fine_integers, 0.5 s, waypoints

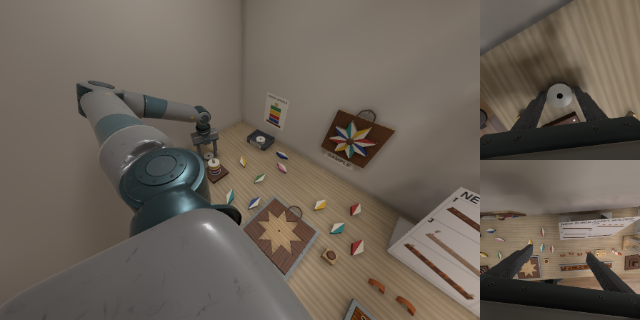R 723 -39 527, 0 0 -100, 0 -100 0, 128. L 263 712 17, 0 0 -100, 99 -10 0, 70. Base. Head 60 46. Camera 95 73 657, 35 59 -73, 86 -50 0
72295,-3904,52744,31395,5,-33,12800,26335,71171,1661,-23303,-21024,38,6968,0,0,0,10416,8078

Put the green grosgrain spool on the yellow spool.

72288,-3906,52740,31404,5,-16,12800,26342,71187,1706,-23309,-21033,37,6368,-1,-5,-2,10391,8060
